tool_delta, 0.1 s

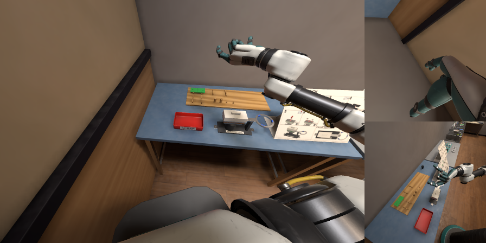R 207 190 556, -7 -20 98, -94 33 0, 96, tips 15 -12 123, 23 106 124, 6 106 125, -10 40 66, -21 39 60. Base. Head -15 50. Camera 663, 0 77 64, 100 0 0

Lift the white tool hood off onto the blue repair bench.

R525493501510521535500t500500500i500500500m500500500r500500500l500500500 B500500500
